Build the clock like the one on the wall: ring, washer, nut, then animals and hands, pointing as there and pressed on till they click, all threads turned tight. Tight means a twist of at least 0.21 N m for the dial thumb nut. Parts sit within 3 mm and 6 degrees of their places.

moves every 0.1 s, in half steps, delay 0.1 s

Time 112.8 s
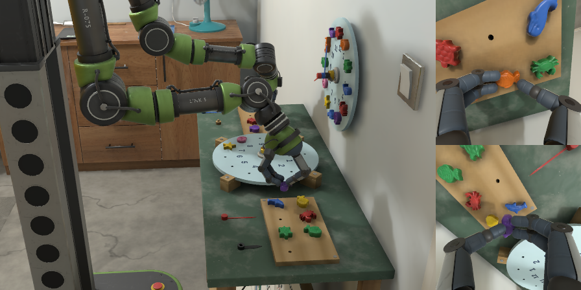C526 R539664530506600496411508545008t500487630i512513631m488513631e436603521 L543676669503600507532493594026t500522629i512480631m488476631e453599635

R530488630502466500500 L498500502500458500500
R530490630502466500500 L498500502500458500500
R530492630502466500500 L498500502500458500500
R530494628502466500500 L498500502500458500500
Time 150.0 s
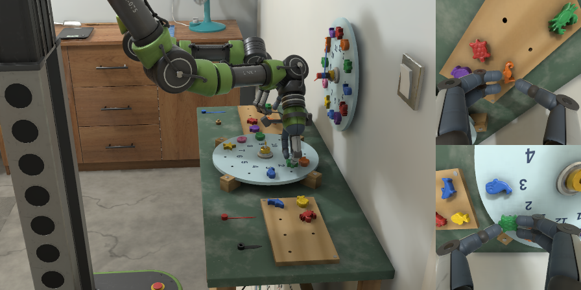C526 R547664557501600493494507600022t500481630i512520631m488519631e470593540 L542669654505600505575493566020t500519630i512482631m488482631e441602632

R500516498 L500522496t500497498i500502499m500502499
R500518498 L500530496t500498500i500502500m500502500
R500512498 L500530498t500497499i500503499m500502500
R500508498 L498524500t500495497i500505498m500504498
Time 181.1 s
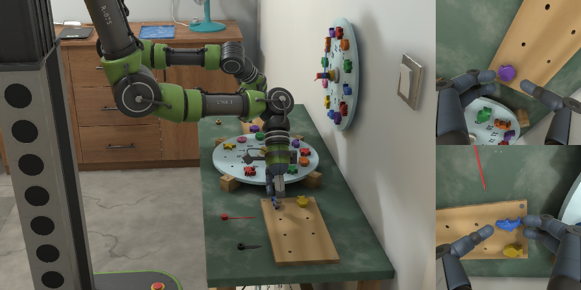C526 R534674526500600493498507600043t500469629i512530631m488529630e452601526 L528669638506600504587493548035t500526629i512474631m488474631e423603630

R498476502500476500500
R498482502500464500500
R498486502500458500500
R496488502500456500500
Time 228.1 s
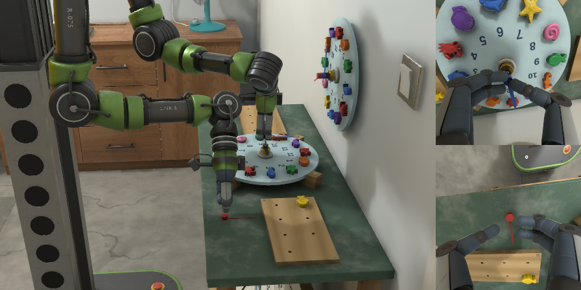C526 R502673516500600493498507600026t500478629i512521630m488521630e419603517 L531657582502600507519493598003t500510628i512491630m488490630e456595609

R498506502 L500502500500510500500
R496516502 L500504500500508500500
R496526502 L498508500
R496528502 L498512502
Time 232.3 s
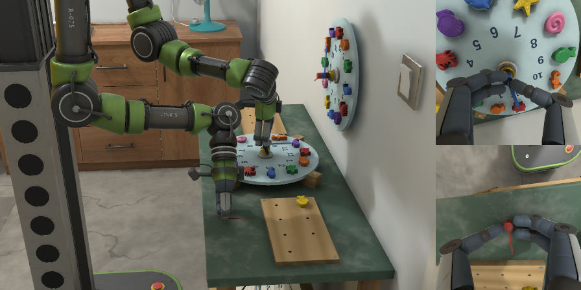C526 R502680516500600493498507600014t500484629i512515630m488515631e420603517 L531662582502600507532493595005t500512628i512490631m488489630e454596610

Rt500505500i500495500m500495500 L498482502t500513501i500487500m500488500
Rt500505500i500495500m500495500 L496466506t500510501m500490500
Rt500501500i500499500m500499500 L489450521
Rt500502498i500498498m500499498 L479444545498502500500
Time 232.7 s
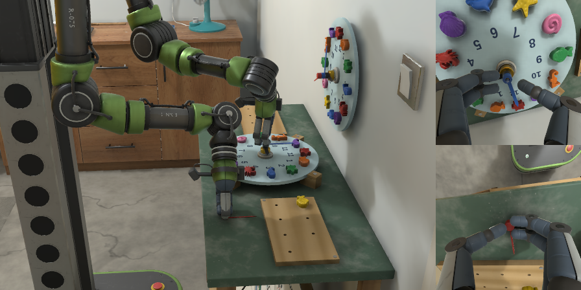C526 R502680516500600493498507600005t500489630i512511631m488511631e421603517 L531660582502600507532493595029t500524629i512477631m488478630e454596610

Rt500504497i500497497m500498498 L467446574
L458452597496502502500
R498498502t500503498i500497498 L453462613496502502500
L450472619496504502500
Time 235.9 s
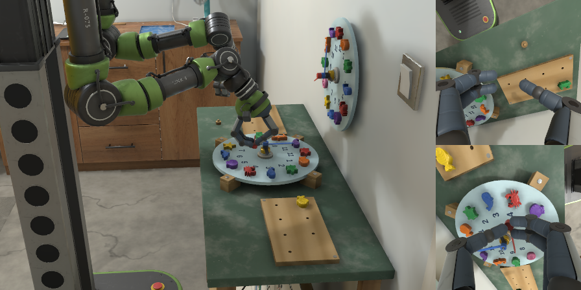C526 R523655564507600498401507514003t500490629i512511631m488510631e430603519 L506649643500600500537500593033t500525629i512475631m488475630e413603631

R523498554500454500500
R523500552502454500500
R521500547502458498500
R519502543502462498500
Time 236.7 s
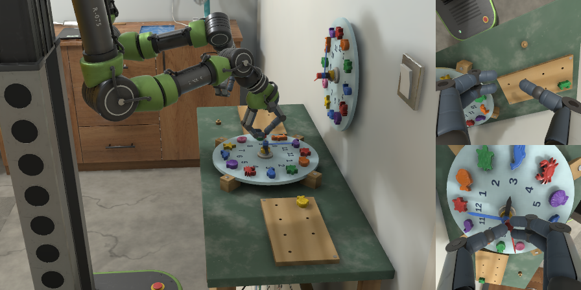C526 R531655581507600502407507464003t500490629i512511631m488510631e439603525 L506649643500600500537500593033t500525629i512475631m488475630e413603631

R502510506502494500500
hold
hold
hold
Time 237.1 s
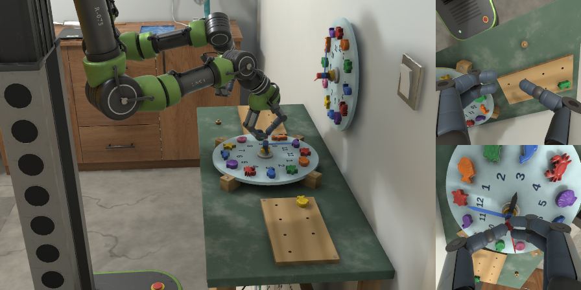C526 R531657582507600503408507461003t500490629i512511631m488510631e440603526 L506649643500600500537500593033t500525629i512475631m488475630e413603631

hold
L498498498
R496498498
L498498496
hold
R498500498
hold
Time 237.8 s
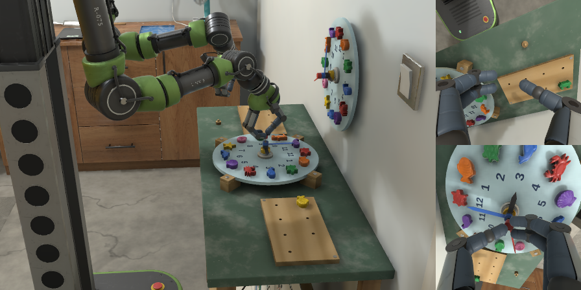C526 R531657582507600503408507461003t500490629i512511631m488510631e439603525 L506649643500600500537500593033t500525629i512475631m488475630e413603631

hold
R500500500500496500500
R502502500500494500500
R502506500
R502510500
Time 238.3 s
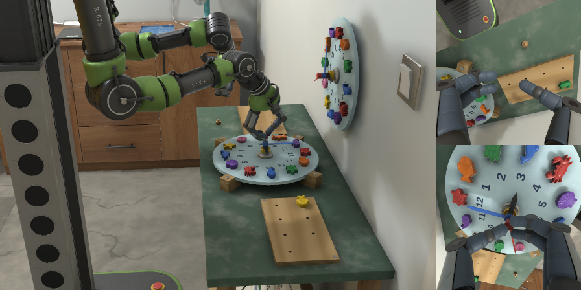C526 R531657582506600503409507459003t500490629i512511631m488510631e439603525 L506649643500600500537500593033t500525629i512475631m488475630e413603631

R500512500
R500510500
hold
R498504500
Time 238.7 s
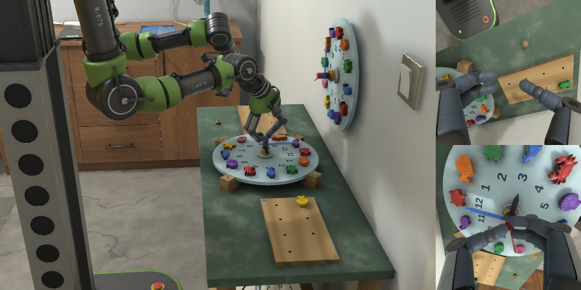C526 R532659582506600503409507458003t500491628i512511631m488510631e440603526 L506649643500600500537500593033t500525629i512475631m488475630e413603631

Rt500502499m500498499
hold
Ri500497499
Ri500498499
Rt500501500i500499500m500499500
Rt500499500i500501500m500501500
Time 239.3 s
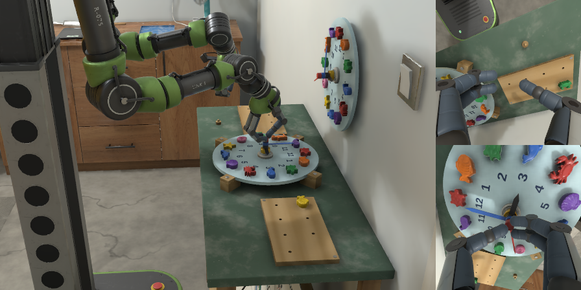C526 R532659582507600503409507458003t500491628i512511631m488511631e440603526 L506649643500600500537500593033t500525629i512475631m488475630e413603631

Rt500497500i500502500m500502500
Rt500496500i500504500m500504500
Rt500495501i500505500m500505500
Rt500489502i500508500m500509500
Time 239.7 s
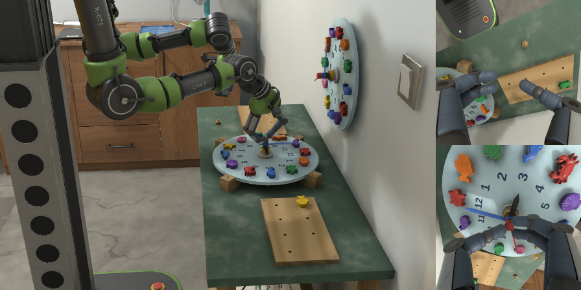C526 R532660582506600503409507458009t500488628i512514631m488513631e440603526 L506649643500600500537500593033t500525629i512475631m488475630e413603631

R498498498t500489502m500507500
Rt500493501
Rt500498500
hold
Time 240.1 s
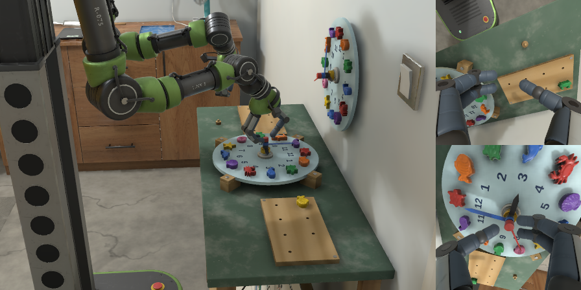C526 R532660582506600503409507458026t500478629i512521631m488521631e440603526 L506649643500600500537500593033t500525629i512475631m488475630e413603631

R498498500
R498496500
R498496498496500506500
R496496498493506512500
R496498498495540514500
R496498498497580508500
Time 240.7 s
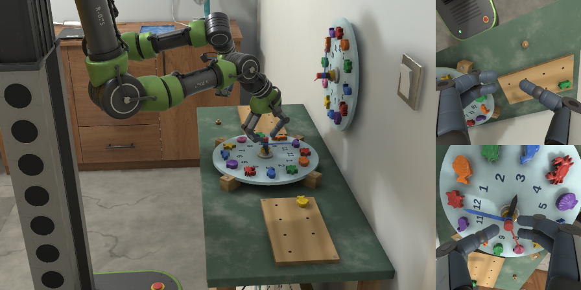C526 R531659581501600500407501464026t500478629i512521631m488521631e442602527 L506649643500600500537500593033t500525629i512475631m488475630e413603631

R498498500500608504500
R500496500500620500500
R500496502500622498500
R500498500498624498500
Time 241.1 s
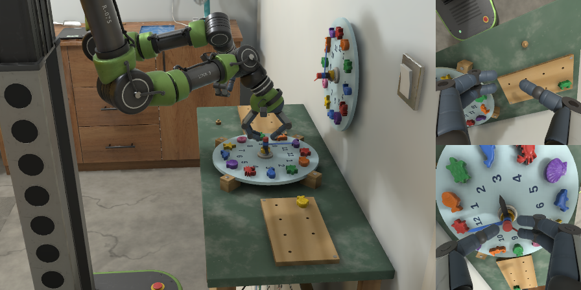C526 R531659581499600500402499521026t500478629i512521631m488521631e445602531 L506649643500600500537500593033t500525629i512475631m488475630e413603631

R500498500498624498500
R500498500500624498500
R500498500500624500500
R500498500500616500500
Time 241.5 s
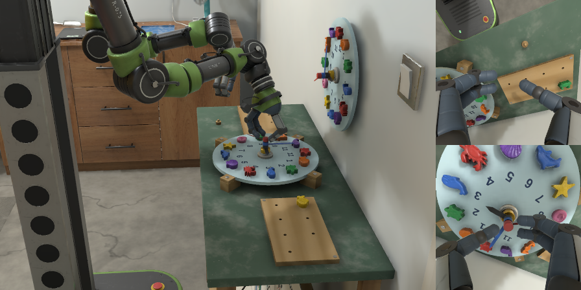C526 R531659582500600501442500581026t500478629i512521631m488521631e454599539 L506649643500600500537500593033t500525629i512475631m488475630e413603631

R500500498498582500500
R498502498498542500500
R498504498
hold
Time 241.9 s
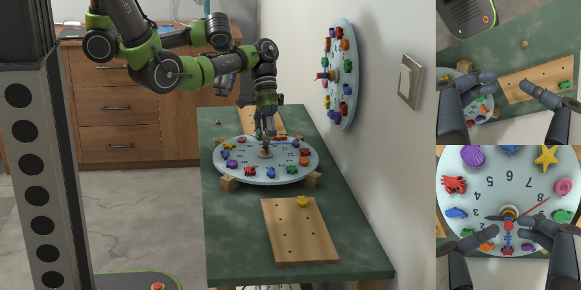C526 R531660581501600500484500599026t500478629i512521631m488521631e461595545 L506649643500600500537500593033t500525629i512475631m488475630e413603631

hold
hold
Rt500504501i500495500m500495500
hold
Rt500505500i500495500m500495500
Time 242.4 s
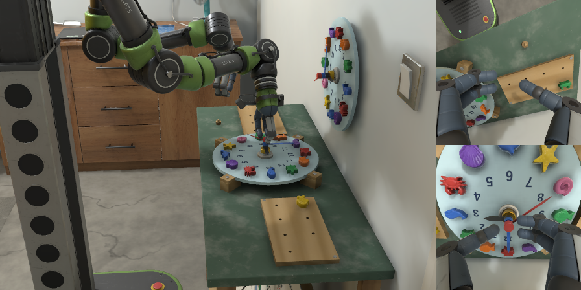C526 R531660581500600500484500599022t500480630i512519631m488519631e462595545 L506649643500600500537500593033t500525629i512475631m488475630e413603631

Rt500506500i500495500m500495500
Rt500506500i500495500m500495500
Rt500505500i500495500m500495500
Rt500500499i500494500m500495500
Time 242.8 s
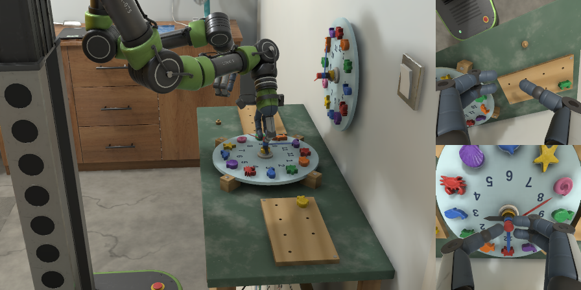C526 R531660581500600500484500599011t500485630i512514631m488514631e462595545 L506649643500600500537500593033t500525629i512475631m488475630e413603631

R498498500t500499499i500494500m500495500
Rt500502499i500499499m500499499
Rt500506498m500499499
R498498498500502500500t500507497i500500498m500499498
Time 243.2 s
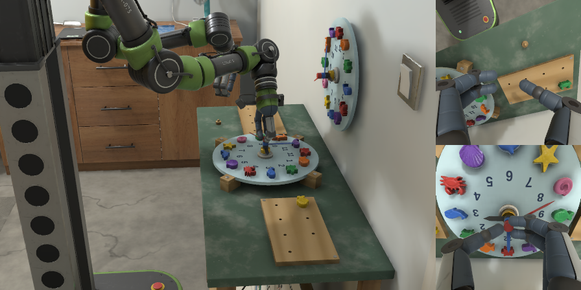C526 R531660582500600500484500599007t500485630i512509631m488510631e462595545 L506649643500600500537500593033t500525629i512475631m488475630e413603631

R498498498500514500500t500505498i500498499
R498498500500526500500i500498499
R498498500500524500500
R498500500500514500500t500503499
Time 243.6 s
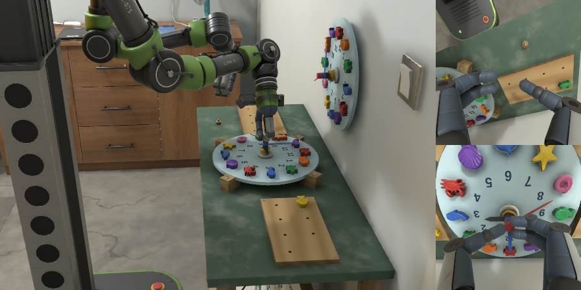C526 R531660581500600500490500600006t500487629i512510631m488511631e463594545 L506649643500600500537500593033t500525629i512475631m488475630e413603631

R498500500
hold
Rm500498499
Rt500505497i500497498m500497498
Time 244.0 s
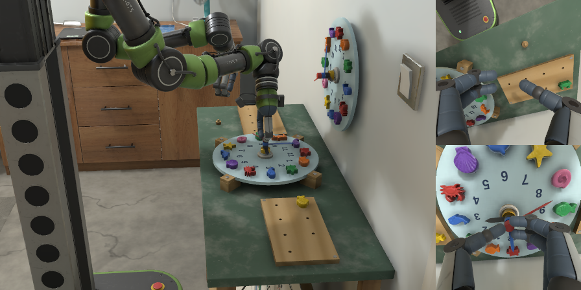C526 R531660581500600500496500600006t500487630i512510630m488510630e463594546 L506649643500600500537500593033t500525629i512475631m488475630e413603631

R498500500500496500500t500510493i500493496m500493496
R498500500500494500500t500515489i500489493m500489493
R498504500500494500500t500515490i500488493m500488494
R498508500
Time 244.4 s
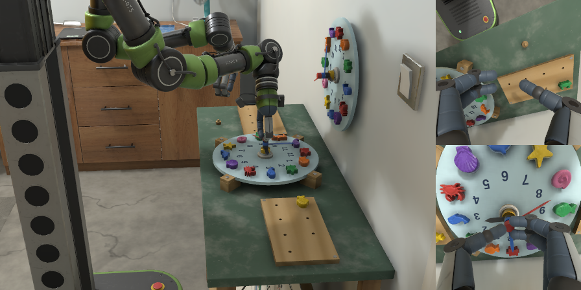C526 R532660581500600500495500600004t500489628i512510630m488510630e463594546 L506649643500600500537500593033t500525629i512475631m488475630e413603631

R496516500t500511494m500491494
R496524500i500485491m500493496
R496530500t500513493i500486492m500494497
R496536500
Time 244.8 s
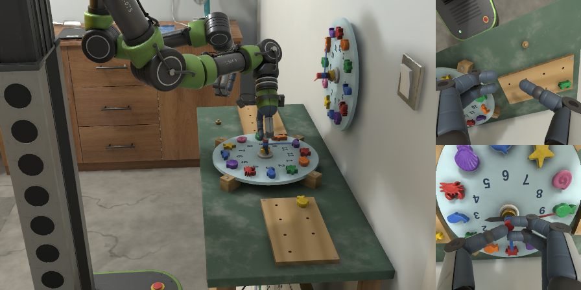C526 R532660581501600500493500600000t500491625i512511631m488504626e463594546 L505648643500600500538500593033t500525629i512475631m488475630e413603631

hold
R496532502
R496522502
R496512502
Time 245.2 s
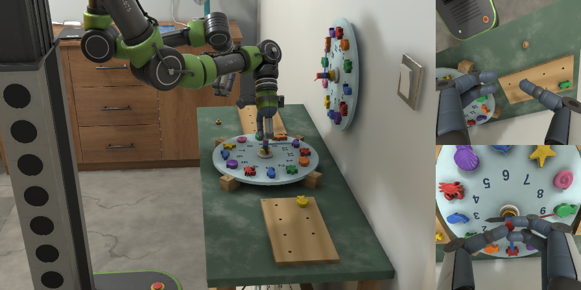C526 R532660581501600500494500600000t500491624i512512630m488503626e464594546 L505648642501600500538500593033t500525629i512475631m488475630e413603631

R496504502
R496498502
R496496502
R496494502
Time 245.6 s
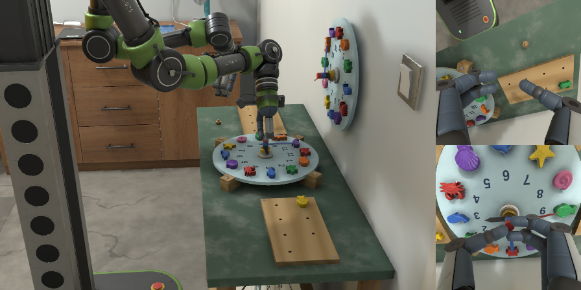C526 R532660581500600500493500600000t500491626i512512631m488503627e463594545 L506649643500600500537500593033t500525629i512475631m488475630e413603631

Rt500513492i500485491m500495496
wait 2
R496498504t500507496i500492496m500497498
R496502504t500499500i500499500m500499500
Rt500498500i500502500m500502500
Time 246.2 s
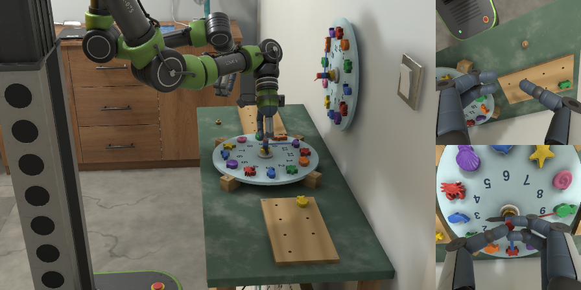C526 R532660581500600500493500600000t500491627i512512632m488503628e463594545 L506649643500600500537500593033t500525629i512475631m488475630e413603631

Rt500497500i500503500m500504500
Rt500496500i500505500m500506500
R496498500t500491502i500508500m500514502
R496484498500498500500t500482503i500512499m500524503
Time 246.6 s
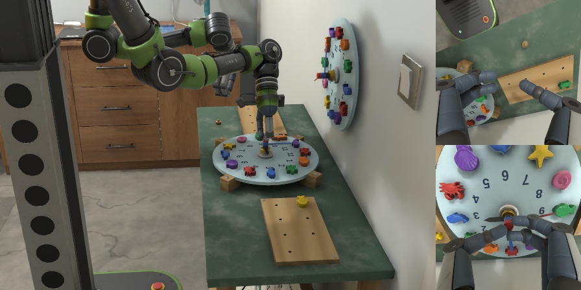C526 R532660582500600500493500600004t500489626i512514632m488505627e463594546 L506649643500600500537500593033t500525629i512475631m488475630e413603631

R496470494500494500500t500483503i500509499m500524503
R493456478500484500500t500492501m500512502
R485450455500476500500t500500501m500501501
R475452424500468500500
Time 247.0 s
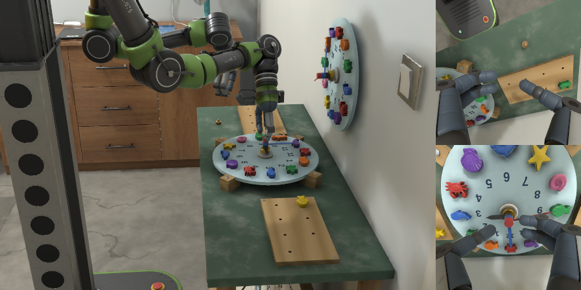C526 R531656581500600500490500599038t500472629i512525631m488528630e462595544 L506649643500600500537500593033t500525629i512475631m488475630e413603631

R467458398500464500500
R462466379500464500500
R460474371500468500500
R460482369498472498500
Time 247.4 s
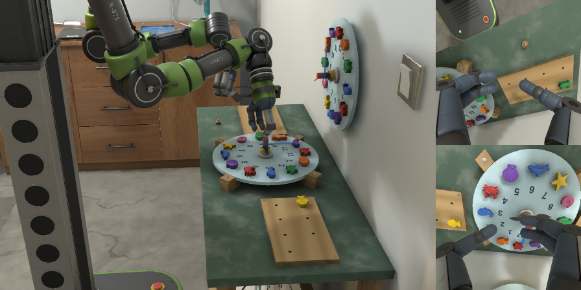C526 R526648566500600500470499595034t500474630i512525631m488525631e450600533 L506649643500600500537500593033t500525629i512475631m488475630e413603631

R460488371498474498500
R458492373498478500500
R458496375498480500500
R461500383498486500500
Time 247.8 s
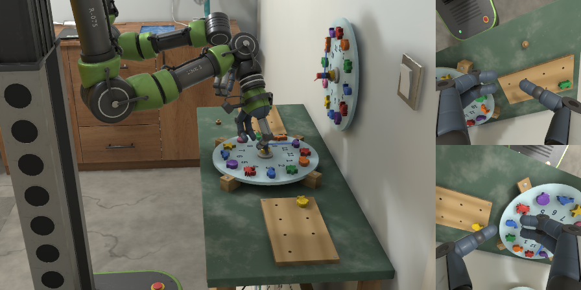C526 R519646540500600500454500589034t500474630i512525631m488525631e431603520 L506649643500600500537500593033t500525629i512475631m488475630e413603631

R465502393
R472506412
R477510428500504500500
R485514455500506500500
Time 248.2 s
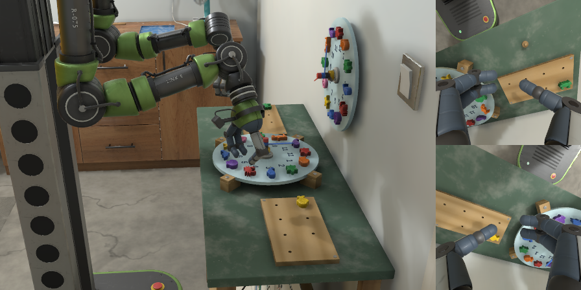C526 R514646524500600500449500586034t500474630i512525631m488525631e422603518 L506648643500600500537500593033t500525629i512475631m488475630e413603631

R492512475500508500500
R495508492
R498504498
hold
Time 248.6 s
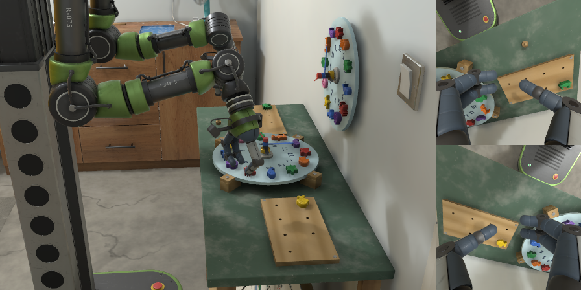C526 R512648518500600501453499588034t500474630i512525631m488525631e420603518 L506649643500600500537500593033t500525629i512475631m488475630e413603631

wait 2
Lt500501501m500500501
Lt500507507i500494506m500494506
Lt500522515i500479514m500479514
Lt500538516i500462516m500463516
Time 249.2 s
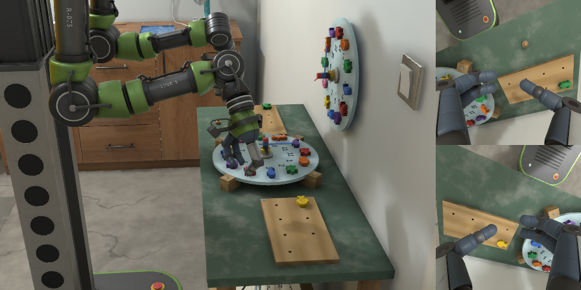C526 R512649518500600500453500588034t500474630i512525631m488525631e420603518 L506649643500600500537500593037t500528631i512474632m488473632e413603631

Lt500537509i500460509m500460509
hold
Lt500513499i500488499m500487499
Li500496499m500496499
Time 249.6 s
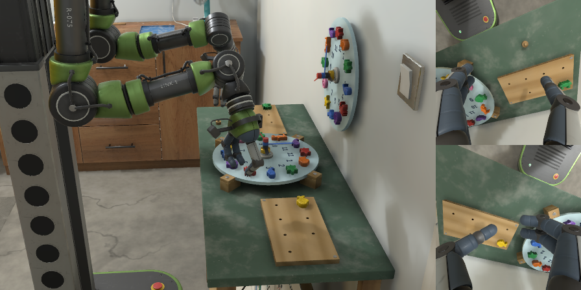C526 R512649518500600500453500588034t500474630i512525631m488525631e420603518 L506649643500600500537500593122t500569647i512430648m488430647e413603631

hold
Lt500496500i500504500m500504500
L503498490500502500500t500489500i500512500m500512500
L507498478500506500500t500489500m500512500
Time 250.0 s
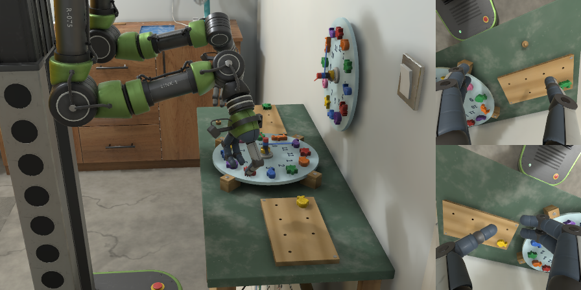C526 R512649518500600500453500588034t500474630i512525631m488525631e420603518 L506649643500600500537500593126t500572646i512429647m488429647e413603631

L514500465502508500500t500490499i500510499m500511499
L517500455502510500500t500490499i500510499m500511499
L522500443502512498500t500490500i500511500m500511500
L526498434500514498500t500489500i500512500m500513500
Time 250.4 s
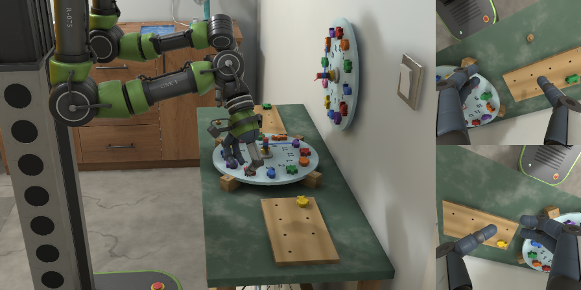C526 R512649518500600500453500588034t500474630i512525631m488525631e420603518 L508649637500600501542499591096t500557646i512444647m488445646e416603631

L531498424500518498500t500488500i500512500m500513500
L535498416500520500500t500489500i500512500m500512500
L540500406500522500500t500489500i500512500m500512500
L543500399500522498500t500488500i500512500m500512500
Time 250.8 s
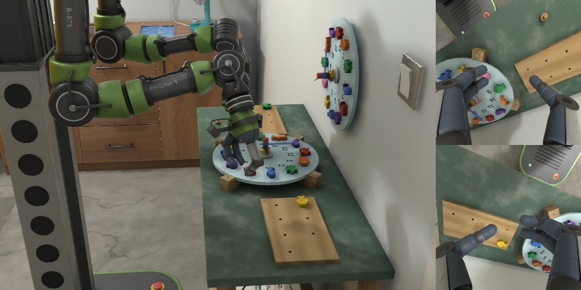C526 R512649518500600500453500588034t500474630i512525631m488525631e420603518 L514649623501600502551498586068t500544646i512458647m488460646e421603631

L541500398500522498500t500488500i500512500m500512500
L539498400500522498500t500488500i500511500m500506500
L536500408500520498500t500494500i500505500m500505500
L534502414500516498500t500499500i500501500m500501500
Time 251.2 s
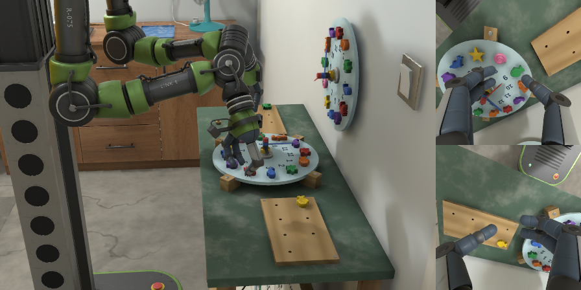C526 R512649518500600500453500588034t500474630i512525631m488525631e420603518 L522649606502600502562497578041t500529646i512472647m488471647e431603627

L531504424500512498500t500496498i500503499m500505499
L528506432500508500500t500497500i500502500m500502500
L524506439t500497500i500502500
L520508445t500495499i500504499m500503499
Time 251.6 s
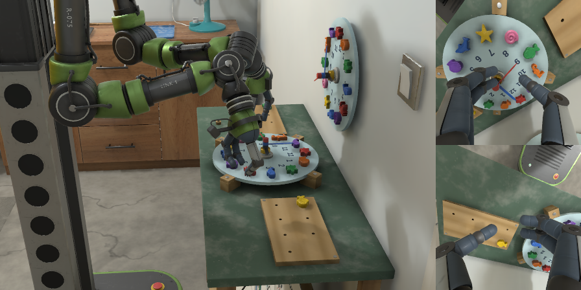C526 R512649518500600500453500588034t500474630i512525631m488525631e420603518 L528650591502600503568496573034t500526645i512474646m488474646e441601621

L517506453t500501500i500501500m500501500
L513506461t500502500
L510504471m500499501
L507504478
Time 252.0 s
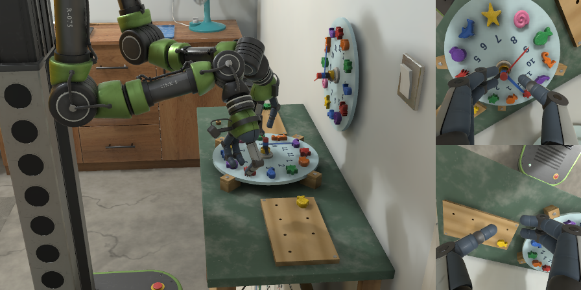C526 R512649518500600500453500588034t500474630i512525631m488525631e420603518 L531651584502600503568496573033t500526645i512476646m488475646e445600617

L505502486
hold
hold
hold
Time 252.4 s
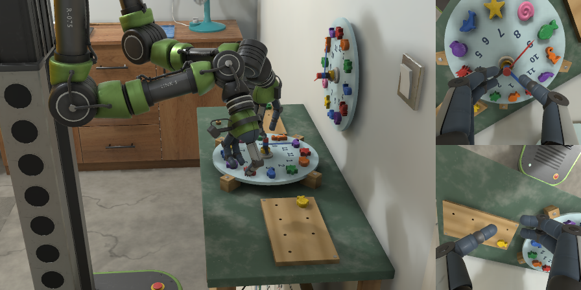C526 R512649518500600500453500588034t500474630i512525631m488525631e420603518 L532652582502600503568497573034t500526645i512475646m488475647e447599615

hold
hold
hold
L496500504
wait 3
L500504500496502502500t500497500i500504500m500504500
L502512500492502505500t500496500m500505500
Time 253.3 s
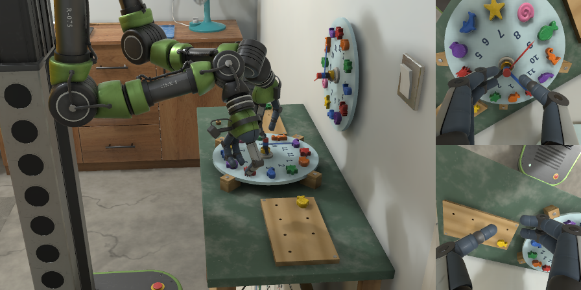C526 R512649518500600500453500588034t500474630i512525631m488525631e420603518 L531652582502600503568497573034t500526645i512475646m488475647e446600616

L502522502490500507500t500496500i500504500m500505500
L502528502491500507500t500499500i500501500m500501500
L500526502494500506500t500497499i500503499m500503499
L498522500t500498500i500501500m500501500
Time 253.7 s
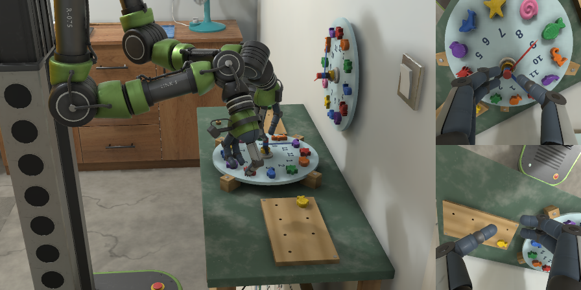C526 R512649518500600500453500588034t500474630i512525631m488525631e420603518 L532656582498600497568503573026t500523645i512479646m488479647e447599616

L498512502t500498500i500501500m500502500
Lt500496499i500503499m500504499
Lt500501500i500499500m500500501
Lt500501501i500500501m500499501
